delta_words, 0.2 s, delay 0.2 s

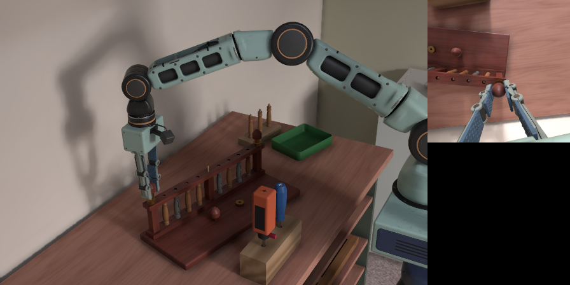R -189 769 1181, 0 100 0, -42 0 -91, 26. Base. Camera 938, -2 48 88, 100 4 0

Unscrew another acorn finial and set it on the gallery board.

R right 18 up 2 near 16 cw 30 close 9 B500500500
